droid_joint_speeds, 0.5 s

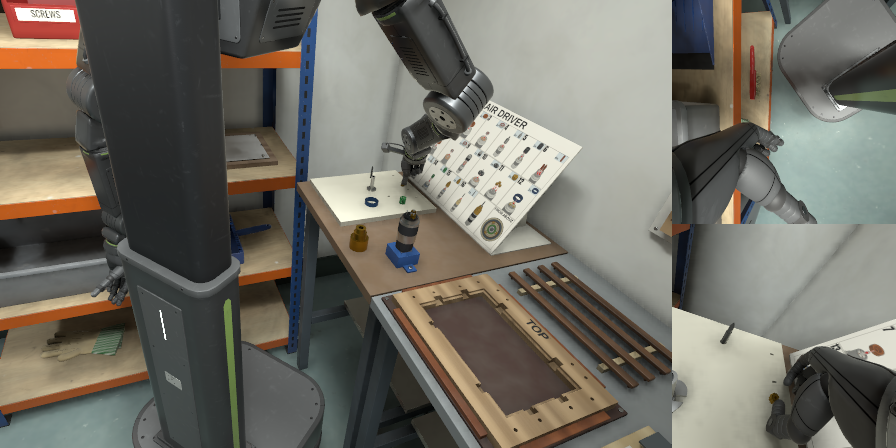R joints 36 32 -73 63 29 -25 37, 542 -193 827, 0 0 -100, 96 30 0, 11, tips 14 23 91, 15 56 91, 5 37 63, -8 34 55, -18 33 50. L joints -24 9 -8 31 10 -25 10, -111 273 625, -81 -5 -58, -56 -18 81, 81, tips 13 10 103, 18 -89 104, 3 -90 105, -11 -90 102, -24 -88 86. Torso joints 927. Base. Camera -521 -512 1375, 75 37 -55, 49 -87 9

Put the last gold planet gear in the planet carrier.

[-0.01, 0.01, 0.01, 0.02, -0.01, -0.01, 0.00, 0.86, 0.000, 0.000, 0.000, 0.000, 0.000, 0.000, 0.000, 0.000, 0.000, 0.000, 0.000, 0.000, 0.000, 0.000, 0.000, 0.00, 0.00, 0.00, 0.00, 0.00, 0.00, 0.00, 0.00, 0.000, 0.000, 0.000, 0.000, 0.000, 0.000, 0.000, 0.000, 0.000, 0.000, 0.000, 0.000, 0.000, 0.000, 0.000, 0.000, 0.000, 0.000, 0.000]
